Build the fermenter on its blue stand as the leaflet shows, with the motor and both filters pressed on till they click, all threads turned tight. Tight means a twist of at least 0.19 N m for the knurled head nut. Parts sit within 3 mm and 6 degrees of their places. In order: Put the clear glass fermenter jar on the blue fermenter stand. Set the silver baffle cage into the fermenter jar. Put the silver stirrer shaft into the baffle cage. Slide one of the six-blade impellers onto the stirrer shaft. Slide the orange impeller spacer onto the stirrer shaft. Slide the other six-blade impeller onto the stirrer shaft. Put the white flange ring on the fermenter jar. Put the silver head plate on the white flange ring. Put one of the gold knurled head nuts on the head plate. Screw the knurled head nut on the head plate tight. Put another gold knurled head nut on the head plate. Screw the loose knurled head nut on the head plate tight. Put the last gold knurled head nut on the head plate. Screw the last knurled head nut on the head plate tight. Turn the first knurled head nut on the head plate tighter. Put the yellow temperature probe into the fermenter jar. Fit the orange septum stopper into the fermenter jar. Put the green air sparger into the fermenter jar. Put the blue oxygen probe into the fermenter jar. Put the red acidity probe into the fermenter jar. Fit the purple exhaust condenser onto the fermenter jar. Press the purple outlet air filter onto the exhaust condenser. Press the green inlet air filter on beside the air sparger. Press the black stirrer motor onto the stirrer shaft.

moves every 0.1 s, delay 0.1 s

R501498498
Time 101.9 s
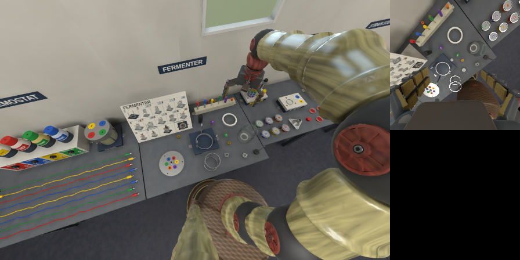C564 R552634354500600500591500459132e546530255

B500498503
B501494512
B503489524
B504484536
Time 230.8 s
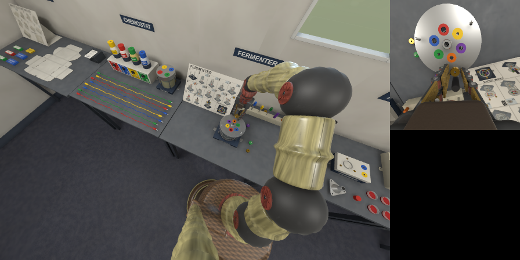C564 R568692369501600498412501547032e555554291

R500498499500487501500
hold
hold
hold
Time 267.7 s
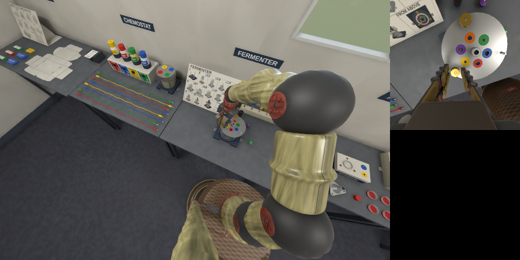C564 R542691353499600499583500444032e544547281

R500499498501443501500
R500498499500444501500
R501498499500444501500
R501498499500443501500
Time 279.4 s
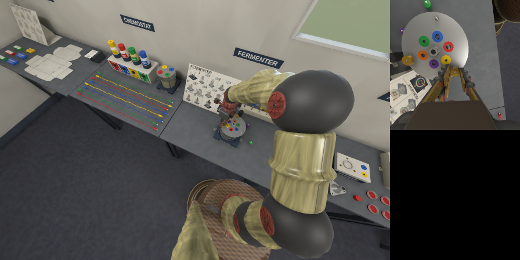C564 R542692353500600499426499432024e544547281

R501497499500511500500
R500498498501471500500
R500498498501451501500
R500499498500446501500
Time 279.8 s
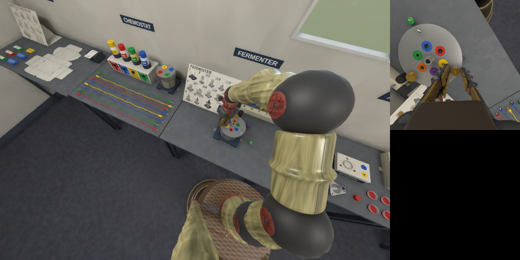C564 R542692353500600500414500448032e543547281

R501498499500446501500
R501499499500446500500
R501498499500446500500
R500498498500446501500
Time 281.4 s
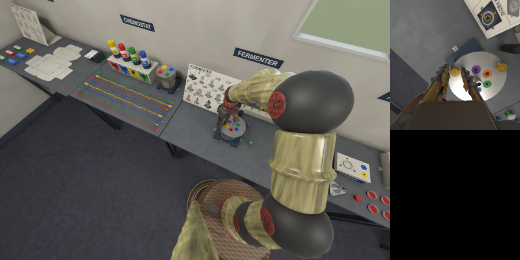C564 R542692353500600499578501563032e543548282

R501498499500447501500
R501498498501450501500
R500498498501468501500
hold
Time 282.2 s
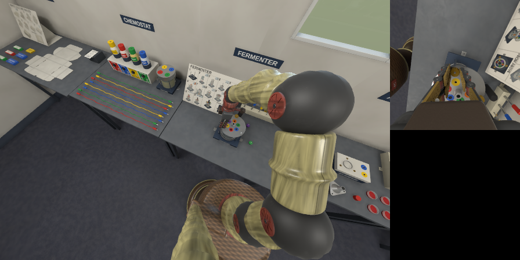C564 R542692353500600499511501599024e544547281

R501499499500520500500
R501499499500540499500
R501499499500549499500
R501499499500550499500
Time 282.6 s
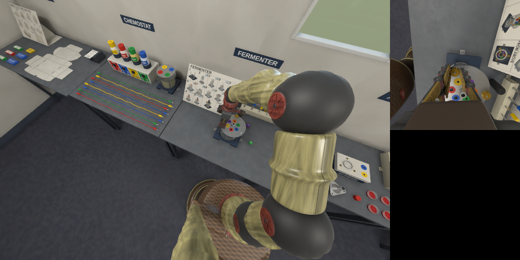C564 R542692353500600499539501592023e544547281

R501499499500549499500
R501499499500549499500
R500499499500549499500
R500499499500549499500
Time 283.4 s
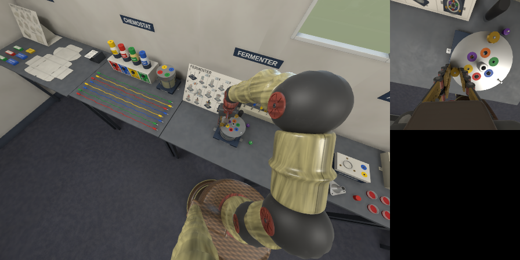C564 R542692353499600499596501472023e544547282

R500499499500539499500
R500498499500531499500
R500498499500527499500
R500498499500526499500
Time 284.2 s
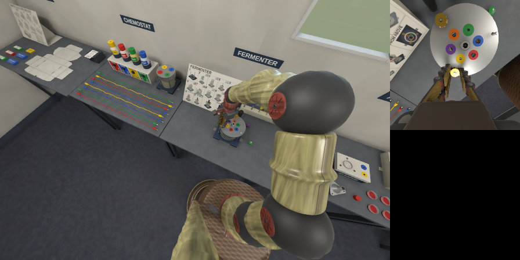C564 R542692353499600499530500405023e544547281

R500498500500526500500
R500498500500526500500
R500498500500526499500
R500498500500526499500
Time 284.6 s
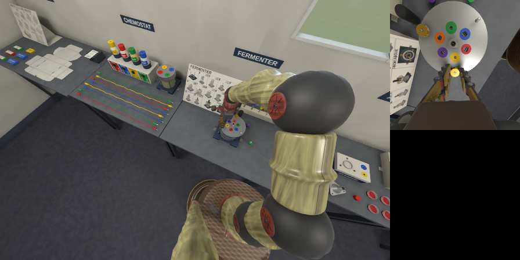C564 R542692353499600499493499400023e544547281

R500498500500526500500
R500498500501526500500
R500498500501520500500
R501498500500513500500
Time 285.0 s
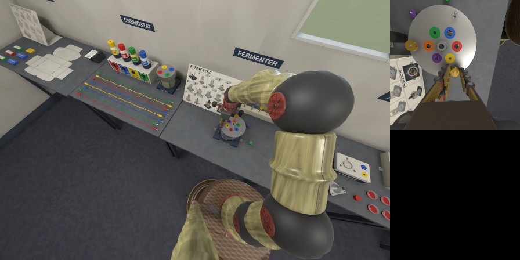C564 R542692353500600499457499410023e544547281

R500498499500500500500
hold
hold
hold
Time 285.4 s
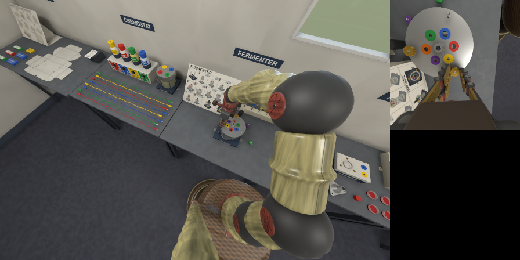C564 R541692353500600499451499413023e543547281

hold
R501498499501500500500
R501498499501505500500
R501498499501510500500
R501498499500509500500
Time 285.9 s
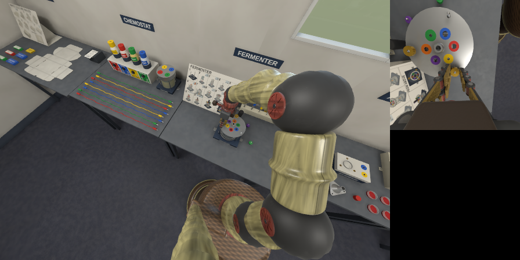C564 R542692353500600499450499414023e544547281

hold
hold
R501498499501501500510
hold
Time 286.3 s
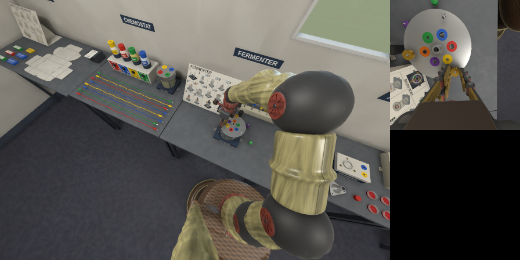C564 R542692353500600499444499417023e544547281

hold
R501498499500501500500
hold
R500498498
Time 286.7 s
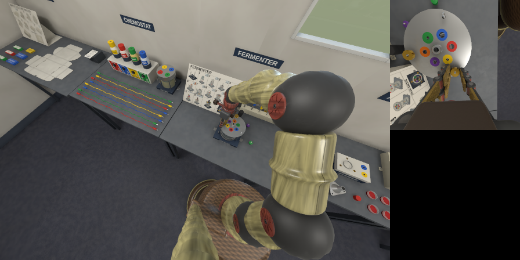C564 R542692353499600499443499418028e544547281

R500497498
R500487498
R504476500501499499509
R517473509501491499500
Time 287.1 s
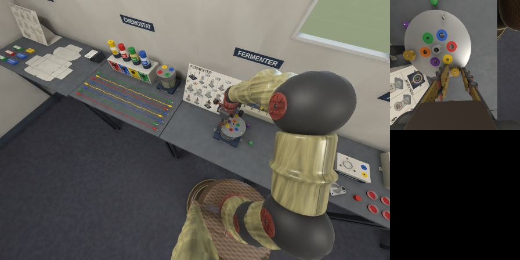C564 R542690353499600499443499418033e544546280

R532479517500483499500
R542490525499478498500
R546498528499476497500
R546502527499475497500
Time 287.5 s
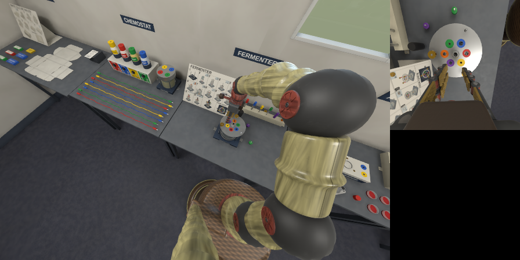C564 R553682360501600500461501408043e548545281

R546501526500475497500
R546501525501475497500
R547502525501475498500
R547504526501475498500
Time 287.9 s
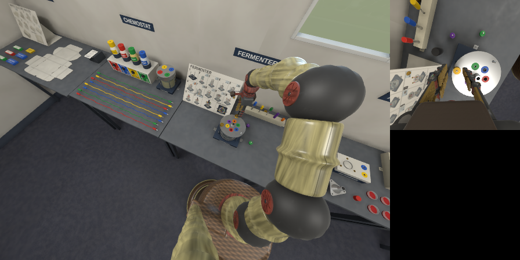C564 R573683371505600500497500400042e555551288

R546504528502475498500
R546505527503475498500
R546504527503475497500
R546504526503475497500
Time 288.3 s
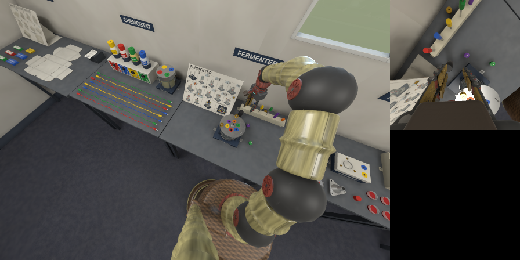C564 R592686383506600504534501406042e564558296

R545505527502475497500
R546505527502475497500
R545506527503475497500
R543509525503476497500
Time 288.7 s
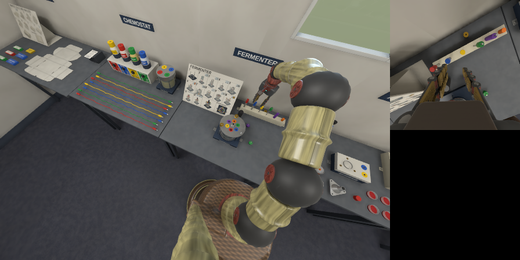C565 R614689396507599509569501428042e577570305

R539516523502479497500
R530530518502484497500
R521543512502488498500
R514548508502491499500
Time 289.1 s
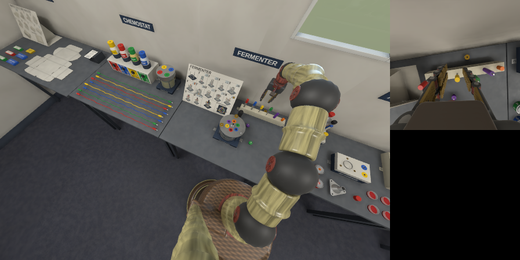C565 R628696405507599512585500448042e583580310

R510545505502494499500
R505534502502497499500
R501522500
R499510499
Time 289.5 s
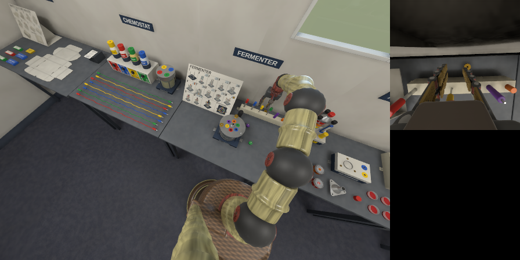C565 R633716407507599515590500457042e588595315

hold
R499499499
hold
hold
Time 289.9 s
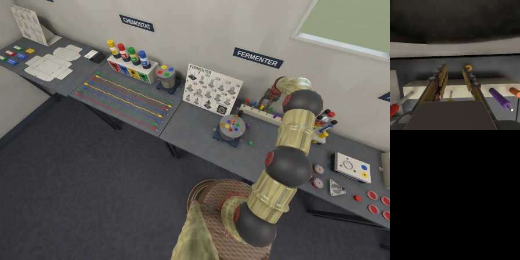C565 R633718407507599515590500457042e588595315

hold
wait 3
R499498498
hold
hold
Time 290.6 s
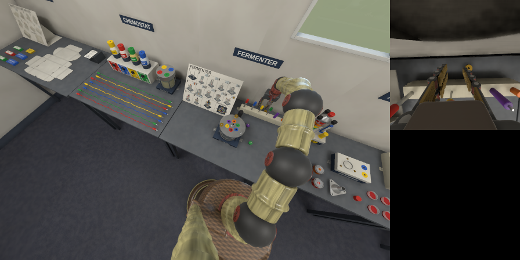C565 R633718407507599515590500456042e588595315

R500498499
hold
R502498498
R510499494
R519500489
R524505486
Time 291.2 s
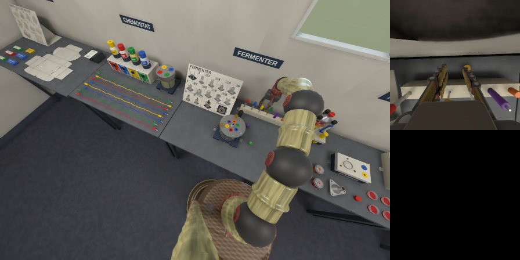C565 R636718406508599515590500456042e589595315

R524510487
R515514492
R506515496501500500500
R499514499
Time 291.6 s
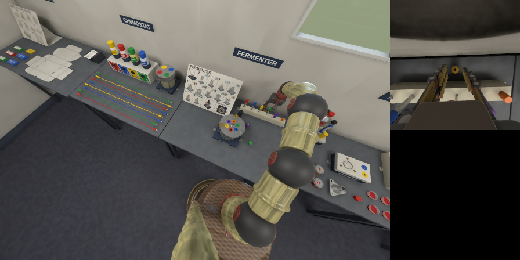C565 R643725402507599516590501456042e594600314

R498512499
R499506499
hold
hold
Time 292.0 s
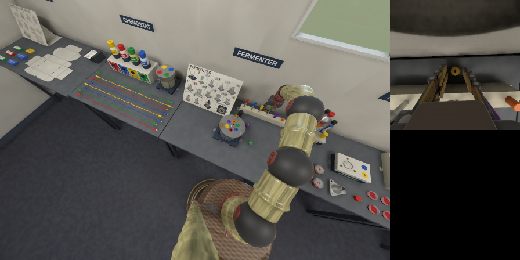C565 R643729402507598516590501456042e594602314

R500498499500500500475
hold
hold
hold
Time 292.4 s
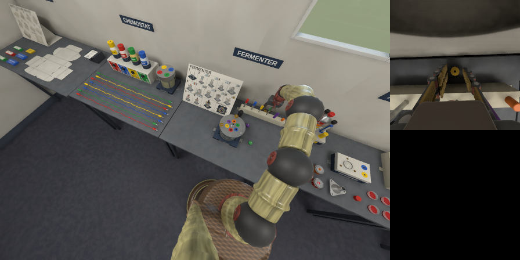C565 R643729402507598516590501456042e594602314

hold
hold
hold
hold
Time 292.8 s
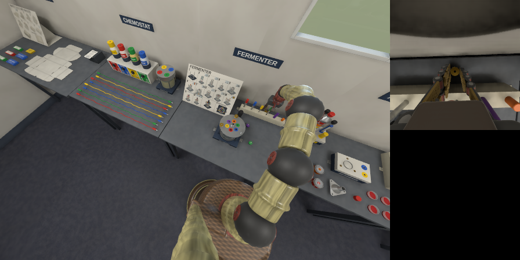C565 R643729402507598516590501456025e594602314

hold
hold
R499498499500500500490
hold
hold
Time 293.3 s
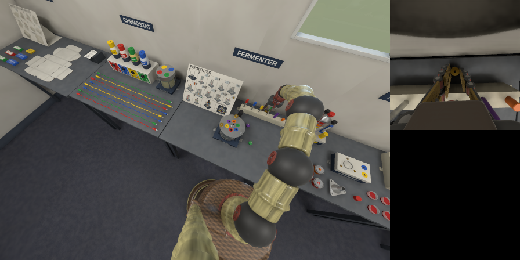C565 R643729402507599516590501456024e594602314

hold
hold
hold
R500486498
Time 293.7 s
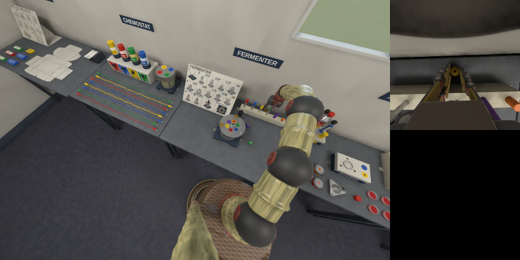C565 R643729402507599516590500456024e594602314

R500472498
R500456499
R499448498
R498443497
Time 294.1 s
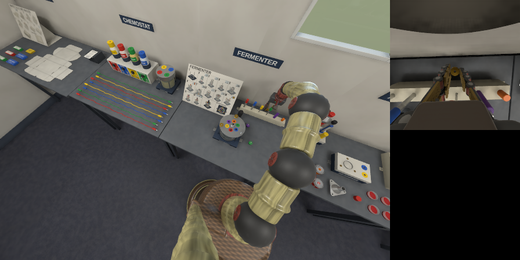C565 R643719402507598516590500456024e593595312

R497443495
R496444492
R494448488
R486465475
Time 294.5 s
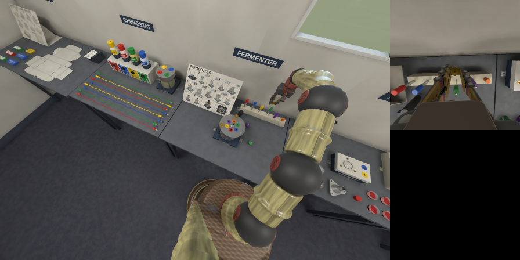C565 R642695400507598516590500457024e590581306

R477484461
R472497453
R473504455
R480523466
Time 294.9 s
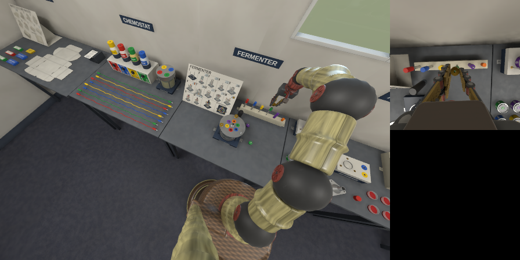C564 R632687384508598517590500456024e582562293

R487543478
R492553486
R494553488
R493549487
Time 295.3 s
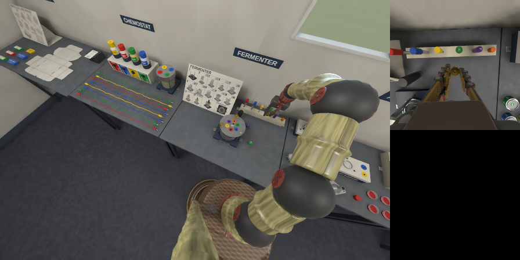C564 R627703377507599515590500456024e583567296

R492546486
R494537489
R497528493
R500518498
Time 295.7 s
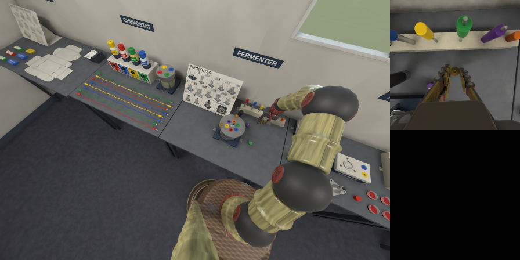C564 R624724371507599516590500456024e586577301

R500512498
R500505499
hold
hold
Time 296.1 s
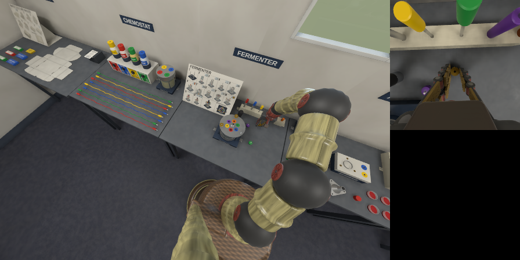C564 R624729371507598516590500456024e586580302

R500498499
hold
hold
hold
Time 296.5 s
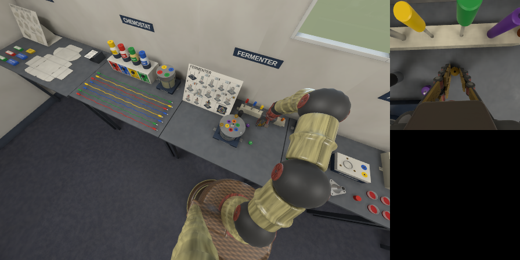C564 R624729371507599516590500456024e586580302

R500498499500500500510
R500498499500500500509
hold
hold
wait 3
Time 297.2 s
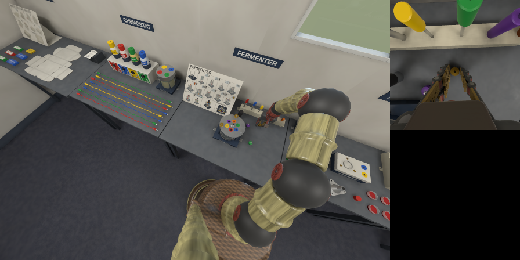C564 R624729371507599516590500456031e586580302

hold
R500495499
R500486499
R500479499500497500509
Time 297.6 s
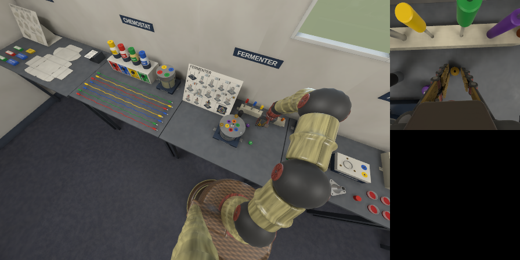C564 R624728371507599515590500456033e586579302

R500479499499491499500
R500485499497484498500
R500491500496475498500
R500496500495469498500
